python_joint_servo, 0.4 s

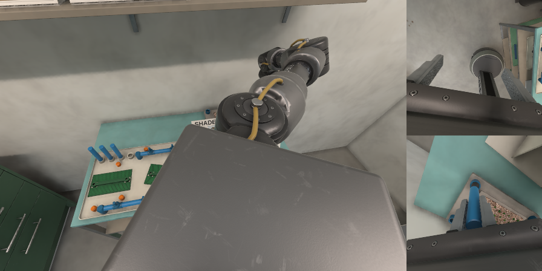R joints 93 113 -125 60 -61 14 -124, 25 -824 146, 0 0 -100, 25 97 0, 21. L joints 125 38 -126 101 -73 24 148, 529 331 390, 0 0 -100, 0 -100 0, 110. Torso joints 928. Base. Head -70 51. Camera 77 -72 758, 22 -59 -78, -94 -34 0
right.servo_j([1.621, 1.964, -2.176, 1.043, -1.067, 0.251, -2.167])
right.gripper.move(0.021)
left.servo_j([2.187, 0.662, -2.195, 1.762, -1.267, 0.425, 2.585])
left.gripper.move(0.110)
torso.move(0.928)
base.move(0.000, 0.000, 0.000)
head.move(-1.221, 0.888)

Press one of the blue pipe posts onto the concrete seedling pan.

right.servo_j([1.690, 1.945, -2.298, 1.022, -1.007, 0.265, -2.147])
right.gripper.move(0.000)
left.servo_j([2.187, 0.662, -2.196, 1.761, -1.267, 0.425, 2.584])
head.move(-1.220, 0.888)
